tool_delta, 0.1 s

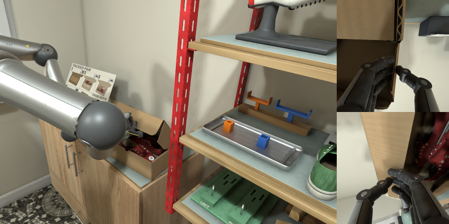R -135 511 913, 22 26 94, -7 97 -25, 0, tips 0 -9 144, 23 -1 144, 0 6 147, -23 2 146. L -217 580 1039, 72 8 69, -68 -5 73, 0, tips 0 13 144, 23 -4 146, 0 -3 145, -23 -2 146. Base. Camera 755, 3 44 90, 100 -6 0

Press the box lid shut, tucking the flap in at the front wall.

R505501504500498500500t500502499i500504502m500498499 L500498490500500501500t500501500i500499500m500499500r500499500 B500500500
